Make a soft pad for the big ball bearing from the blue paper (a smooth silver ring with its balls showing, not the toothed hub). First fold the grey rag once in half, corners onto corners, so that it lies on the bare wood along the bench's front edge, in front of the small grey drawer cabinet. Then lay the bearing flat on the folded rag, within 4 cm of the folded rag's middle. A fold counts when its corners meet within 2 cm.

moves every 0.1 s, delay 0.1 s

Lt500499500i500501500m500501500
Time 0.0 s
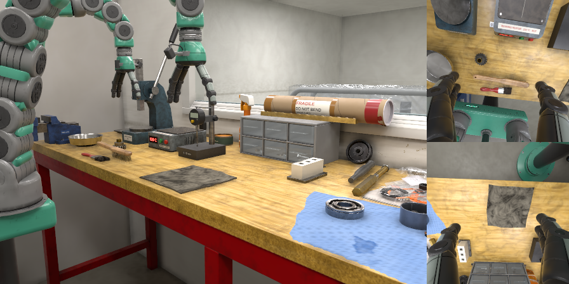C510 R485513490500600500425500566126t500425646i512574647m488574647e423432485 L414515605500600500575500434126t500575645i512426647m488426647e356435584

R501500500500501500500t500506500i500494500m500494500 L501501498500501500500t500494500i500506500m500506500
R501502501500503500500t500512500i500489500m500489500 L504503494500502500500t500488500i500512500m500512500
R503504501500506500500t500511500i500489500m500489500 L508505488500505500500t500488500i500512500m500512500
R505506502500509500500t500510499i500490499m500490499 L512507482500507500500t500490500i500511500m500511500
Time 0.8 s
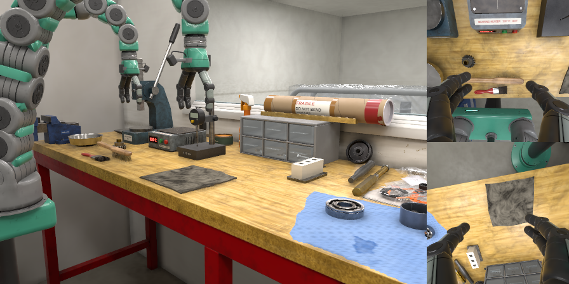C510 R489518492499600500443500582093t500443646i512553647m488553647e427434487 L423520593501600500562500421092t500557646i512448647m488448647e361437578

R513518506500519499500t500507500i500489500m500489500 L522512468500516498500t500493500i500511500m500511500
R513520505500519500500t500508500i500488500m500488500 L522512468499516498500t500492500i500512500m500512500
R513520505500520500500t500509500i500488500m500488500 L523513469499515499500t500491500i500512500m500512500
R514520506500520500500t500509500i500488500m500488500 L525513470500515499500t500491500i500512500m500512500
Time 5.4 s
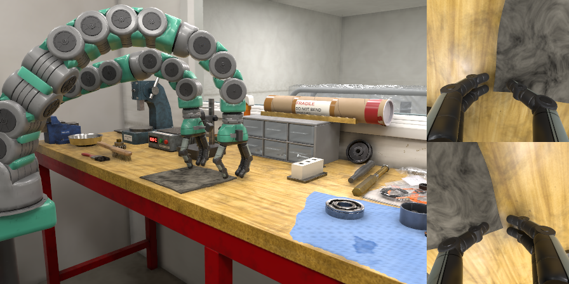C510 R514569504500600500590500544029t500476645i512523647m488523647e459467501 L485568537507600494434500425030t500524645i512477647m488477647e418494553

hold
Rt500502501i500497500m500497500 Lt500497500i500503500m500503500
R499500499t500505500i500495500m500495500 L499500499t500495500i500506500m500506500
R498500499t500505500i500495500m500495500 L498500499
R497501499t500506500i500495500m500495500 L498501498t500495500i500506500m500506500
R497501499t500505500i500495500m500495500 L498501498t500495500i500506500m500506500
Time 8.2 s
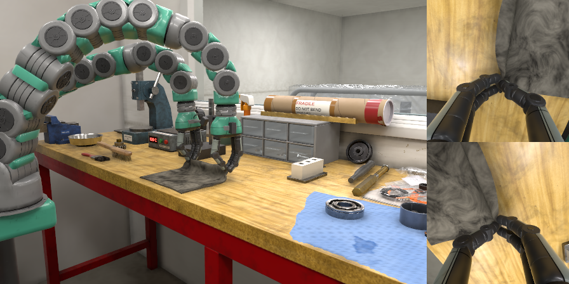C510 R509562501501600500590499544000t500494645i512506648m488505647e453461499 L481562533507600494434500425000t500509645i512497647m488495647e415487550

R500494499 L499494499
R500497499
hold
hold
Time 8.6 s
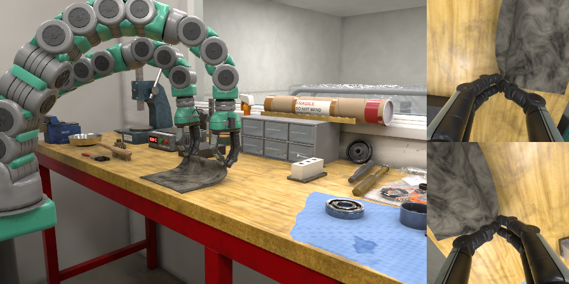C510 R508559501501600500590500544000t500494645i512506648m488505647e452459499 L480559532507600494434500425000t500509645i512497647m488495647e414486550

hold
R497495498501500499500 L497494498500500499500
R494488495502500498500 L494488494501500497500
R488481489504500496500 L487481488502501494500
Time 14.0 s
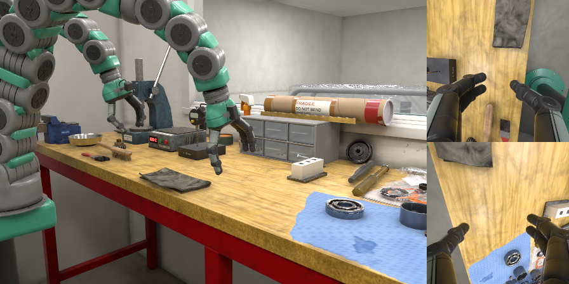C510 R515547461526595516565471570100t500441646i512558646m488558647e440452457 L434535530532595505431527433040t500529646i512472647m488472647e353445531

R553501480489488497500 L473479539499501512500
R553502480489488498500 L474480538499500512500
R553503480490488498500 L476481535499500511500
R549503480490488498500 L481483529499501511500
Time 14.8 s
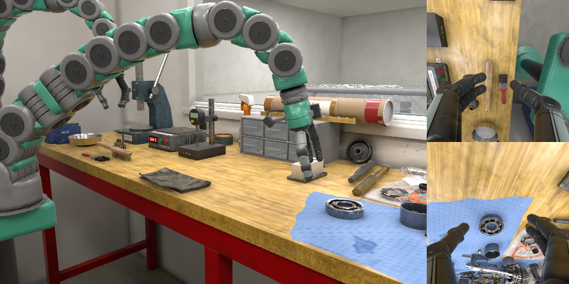C510 R557549445527596499535491593100t500441646i512558646m488558647e476476459 L415520556504600500425503433040t500529646i512472647m488472647e351434554

R527519484496494498500 L498498504
R521522484497497499500
R513519487 L500500500
R508514492
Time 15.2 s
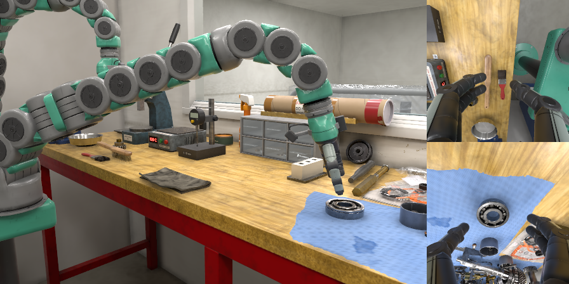C510 R568556438528596495527498596100t500441646i512558646m488558647e487493455 L413519558501600500425500433040t500529646i512472647m488472647e352434556

R504507496500500499500
hold
hold
hold
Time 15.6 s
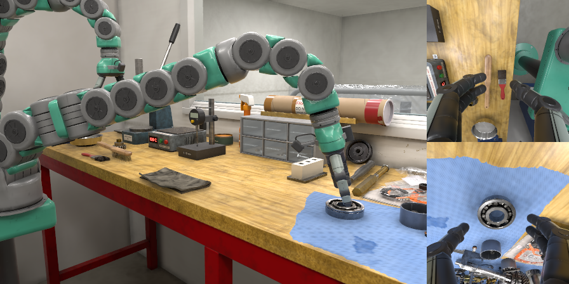C510 R570560436529596494526498596100t500441646i512558646m488558647e489498454 L413519558500600500425500433040t500529646i512472647m488472647e352434556

R500504499t500505500i500494500m500495500
R500509499
R500513500m500495500
R500514500500499500500t500503500i500494500m500495500
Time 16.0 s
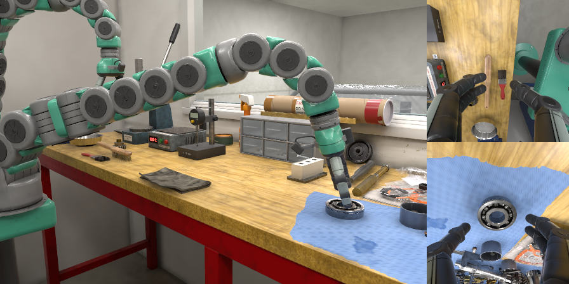C510 R570561436529596494526498596093t500444646i512554646m488554647e489498454 L413520558500600500425500433040t500529646i512472647m488472647e352434556

R500514500i500494500m500495500
R500512500t500502500i500494500m500495500
R500508500t500503500i500494500m500495500
R500504500t500504500i500495500m500495500
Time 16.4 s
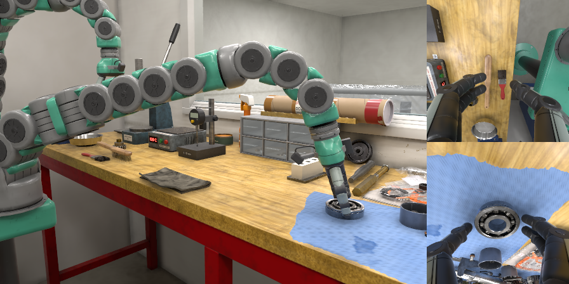C510 R571567436529596494526498597085t500447646i512547646m488549647e489499454 L413520558500600500425500433040t500529646i512472647m488472647e352434556

Rt500504500i500495500m500495500
Rt500504500i500499500m500495500
Rt500504500m500495500
Rt500501500i500499500m500499500
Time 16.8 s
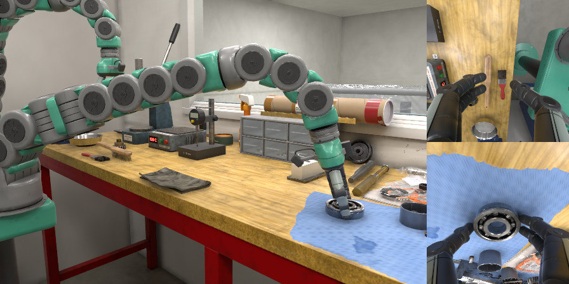C510 R571568436529596494526498597076t500451645i512544646m488544647e489499454 L413520558500600500425500433040t500529646i512472647m488472647e352434556

Rt500510500i500491500m500492500
Rt500521498i500482498m500484498
Rt500528496i500477497m500478497
hold
Rt500529495i500476496m500477496
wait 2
R500497500
R499494501
R497488502
R496482503
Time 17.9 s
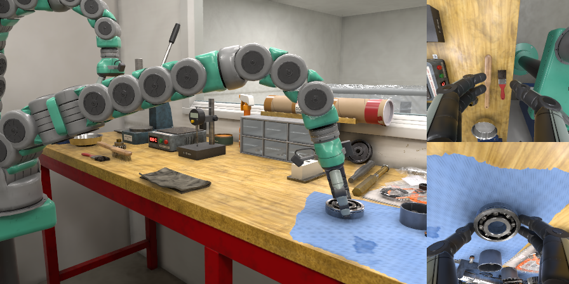C510 R570567436529596494526498597072t500453645i512542646m488543646e489499454 L413520558500600500425500433040t500529646i512472647m488472647e352434556

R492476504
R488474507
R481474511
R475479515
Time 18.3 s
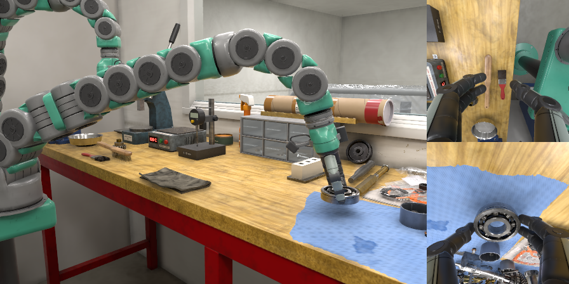C510 R567559438529595494526498597072t500453645i512542646m488543646e485490455 L413519558500600500425500433040t500529646i512472647m488472647e352434556

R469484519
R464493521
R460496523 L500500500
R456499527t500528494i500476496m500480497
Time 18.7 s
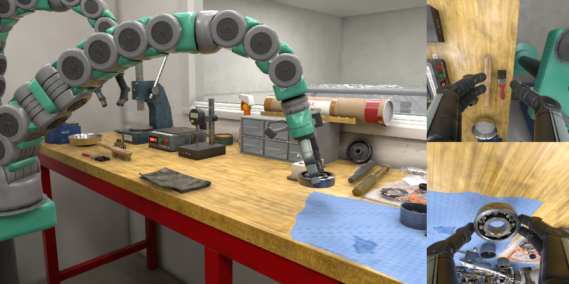C510 R555553445529595494526498597060t500459645i512537646m488535646e473473461 L413519558500600500425500433040t500529646i512472647m488472647e352434556

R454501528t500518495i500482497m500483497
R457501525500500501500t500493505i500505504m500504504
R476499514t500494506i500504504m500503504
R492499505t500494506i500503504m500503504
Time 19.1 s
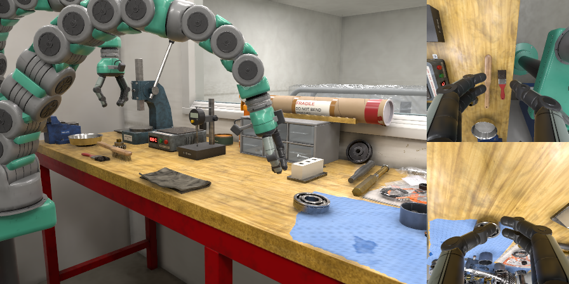C510 R536553456530595494526498597009t500488640i512513643m488514643e458461469 L413519558500600500425500433040t500529646i512472647m488472647e352434556

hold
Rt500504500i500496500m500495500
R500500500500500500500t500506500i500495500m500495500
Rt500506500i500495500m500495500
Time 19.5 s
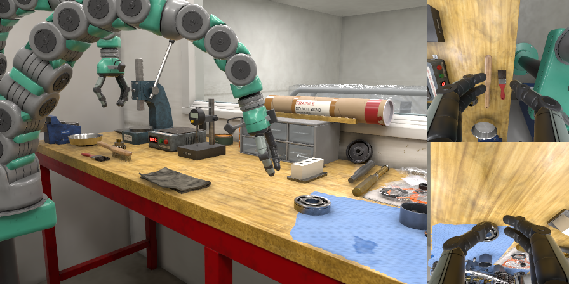C510 R534552457529595494526498597018t500482646i512516647m488517647e456460470 L413519558500600500425500433040t500529646i512472647m488472647e352434556

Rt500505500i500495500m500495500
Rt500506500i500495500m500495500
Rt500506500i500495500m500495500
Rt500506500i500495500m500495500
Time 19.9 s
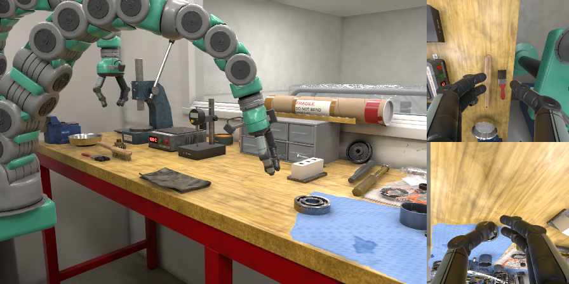C510 R534552457530595494526498597006t500488646i512511647m488512647e456460470 L413519558500600500425500433040t500529646i512472647m488472647e352434556

Rt500495500i500504500m500503500
R502500499500501500500t500487500i500511500m500510500
R504501497500501501500t500482500i500517500m500516500
R507503495501502502500t500481500i500519500m500519500
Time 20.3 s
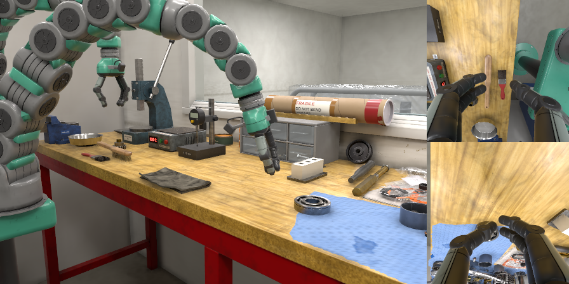C510 R534552457529595494526498596007t500487646i512511647m488512647e457460470 L413519558500600500425500433040t500529646i512472647m488472647e352434556

R510504493501504503500t500481500i500520500m500520500
R513504490501504503500t500481500i500519500m500520500
R516505488501504503500t500481500i500519500m500519500
R517506487501504503500t500482500i500519500m500519500
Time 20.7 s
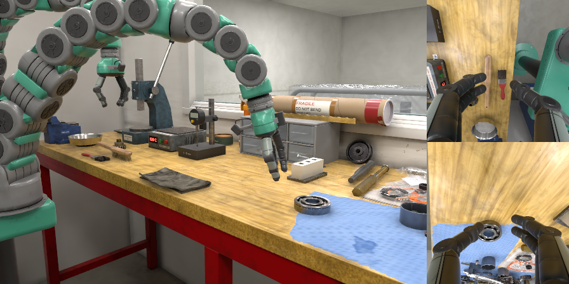C510 R538554454526596494530498595052t500464646i512534647m488534647e462463468 L413520558500600500425500433040t500529646i512472647m488472647e352434556

R517507488501504503500t500482499i500519499m500518499
R517506488501504503500
R515507489501504504500
R514504490501504503500i500503500m500503500
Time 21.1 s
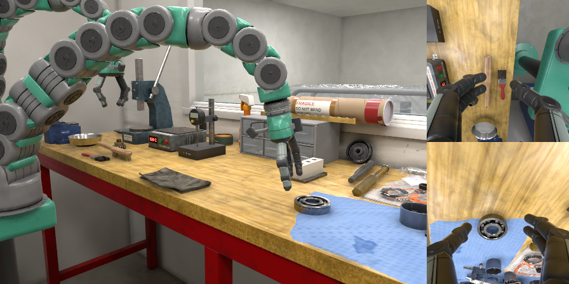C510 R545557449520598494536498593094t500443646i512555647m488555647e471471463 L413520558500600500425500433040t500529646i512472647m488472647e352434556

R514505490501504503500t500499500
R511504492501504503500
R511503493501504503500
R509503494501504503500
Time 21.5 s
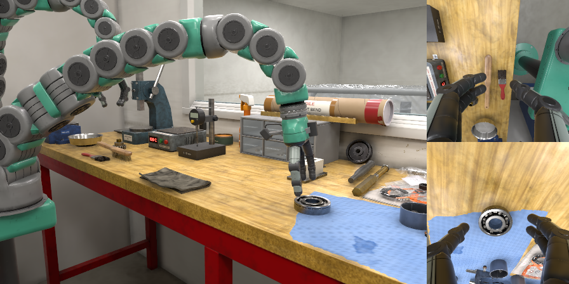C510 R551558445515599495542499591100t500441645i512558646m488558647e479480460 L413519558500600500425500433040t500529646i512472647m488472647e352434556

R508503494500504503500
R506503496500504503500
R505501497501503503500
R503502497501502502500
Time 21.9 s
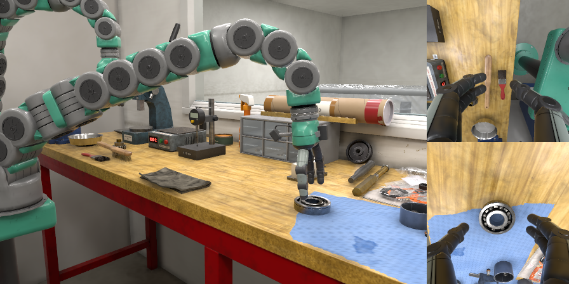C510 R554559443510599495547500588100t500441645i512558646m488558647e485489459 L413520558500600500425500433040t500529646i512472647m488472647e352434556

R501501498
R501500500500501500500
hold
hold
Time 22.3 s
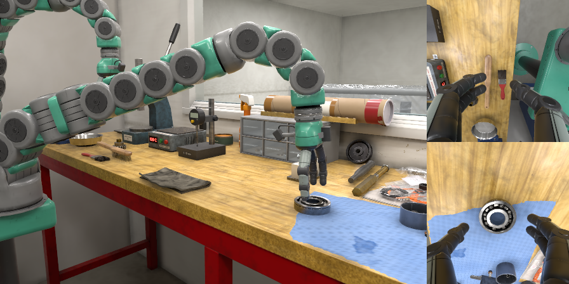C510 R555560442508600496549500587100t500441645i512558646m488558647e488494458 L413519558500600500425500433040t500529646i512472647m488472647e352434556

hold
R501505499t500505500i500496500m500496500
R502510499t500506500i500495500m500495500
R501514500i500495500m500495500
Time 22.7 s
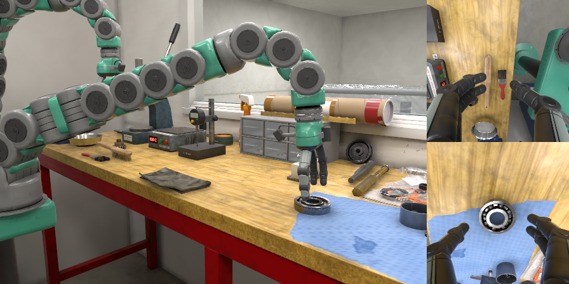C510 R555560442508600496549500587099t500441645i512558646m488557647e488494458 L413519558500600500425500433040t500529646i512472647m488472647e352434556

R501515500i500494500m500495500
R501514500i500494500m500495500
R499512500t500502500i500494500m500495500
R499508500t500503500i500494500m500495500
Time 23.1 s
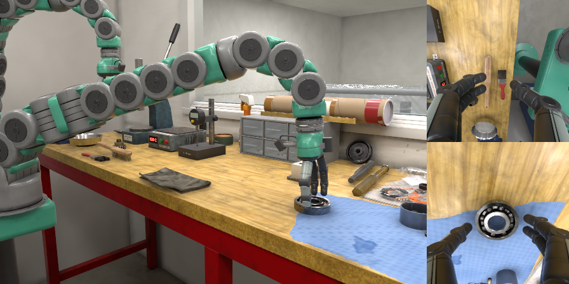C510 R556566442508600496549500587088t500446645i512551646m488551646e489496458 L413519558500600500425500433040t500529646i512472647m488472647e352434556

R500504500t500504500i500494500m500495500
R501501500t500504500i500495500m500495500
Rt500504500i500495500m500495500
Rt500504500i500499500m500495500
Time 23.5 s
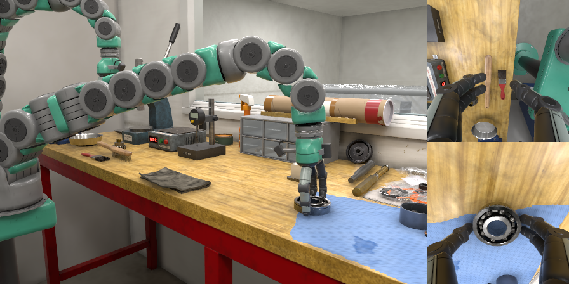C510 R555569442508600496549500587078t500450645i512545646m488545646e488496458 L413519558500600500425500433040t500529646i512472647m488472647e352434556

Rt500499500m500495500
Rt500505500i500495500m500496500
Rt500516499i500487499m500488499
Rt500527497i500480498m500481498
Rt500529496i500478497m500479497
Rt500530495i500476496m500477496
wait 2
R499497501
R498493501
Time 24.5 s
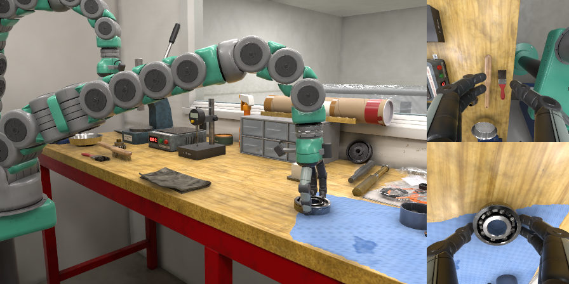C510 R555569442508600496549500587072t500453645i512543646m488542646e488496458 L413519558500600500425500433040t500529646i512472647m488472647e352434556

R497486502
R496481503
R492475505
R488473508
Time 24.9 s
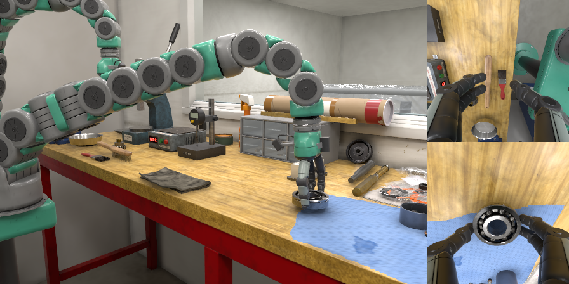C510 R554564443508600496549500587072t500453645i512543646m488542646e487492459 L413519558500600500425500433040t500529646i512472647m488472647e352434556

R480476513
R473481517
R467485520
R465492522
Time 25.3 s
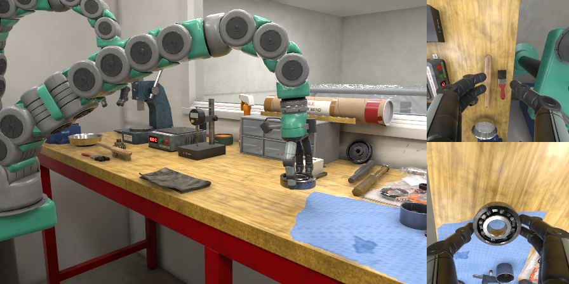C510 R546555448508600496549500587072t500453645i512543646m488542646e479478462 L413519558500600500425500433040t500529646i512472647m488472647e352434556

R461497525
R457498527500500501500
R454497529
R452497530
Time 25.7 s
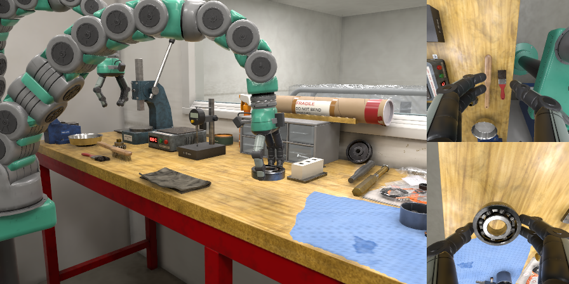C510 R530553458509600495549500587072t500453645i512543646m488542646e465464469 L413519558500600500425500433040t500529646i512472647m488472647e352434556

R452497530
R453497530e464480525
R453498530
R453497530
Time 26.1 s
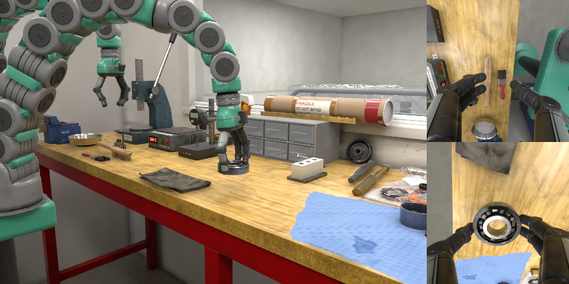C510 R510553471509600495549500587072t500453645i512543646m488542646e448454479 L413519558500600500425500433040t500529646i512472647m488472647e352434556

R453496531
R453498530
R455498530
R456500529
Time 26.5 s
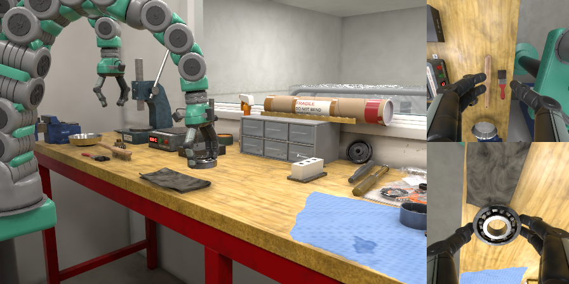C510 R490553483509599495549500587072t500453645i512543646m488542646e432447489 L413519558500600500425500433040t500529646i512472647m488472647e352434556

R461506526
R471514520
R480520513
R489521508
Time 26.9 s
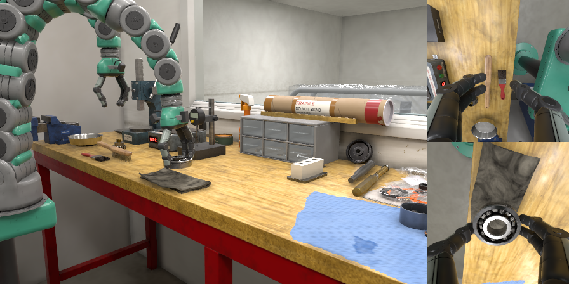C510 R473556494509600495549500587072t500453645i512543646m488542646e419446496 L413519558500600500425500433040t500529646i512472647m488472647e352434556

R495519504
R498513501
R500507501
R501503501
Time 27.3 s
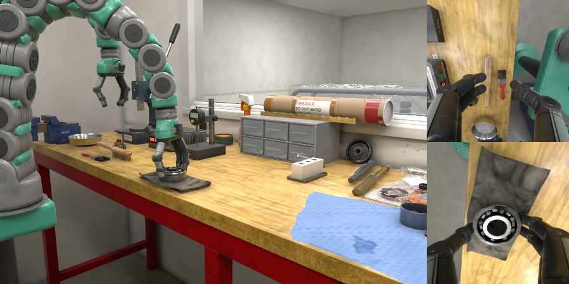C510 R470565496508600495549500587072t500453645i512543646m488542646e421449498 L413520558500600500425500433040t500529646i512472647m488472647e352434556

R501501500
hold
R500499500
hold
